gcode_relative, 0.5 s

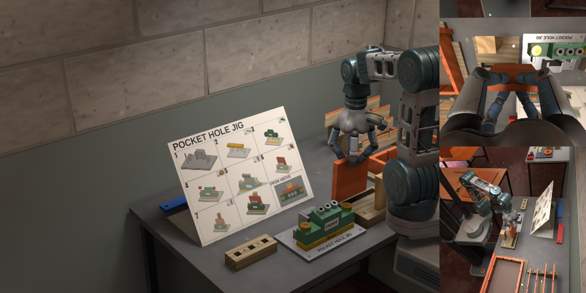R 406 17 185, 0 0 -100, 79 61 0, 25, tips 0 -22 155, 22 0 156, 0 22 156, -22 0 156. Base. Camera -401 1237 926, 67 -60 -44, -68 -73 -4

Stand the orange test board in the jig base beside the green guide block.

G91 G1 X0.5 Y118.1 Z18.6 A0.1 B0.1 C0.4 S10.4
